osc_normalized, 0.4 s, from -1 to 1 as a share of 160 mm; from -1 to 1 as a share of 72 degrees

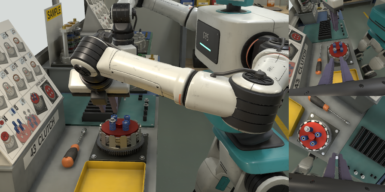R 387 -89 139, -1 0 -100, 20 -98 0, 10. L 451 158 196, -15 -69 -71, -98 20 0, 20. Base. Camera 484 970 549, -14 -92 -37, -99 15 0

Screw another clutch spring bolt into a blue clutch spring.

[0.152, 0.256, 0.070, -0.001, -0.001, 0.210, 0.91, 0.000, 0.000, 0.000, 0.000, 0.000, 0.000, 0.69, 0.000, 0.000, 0.000]
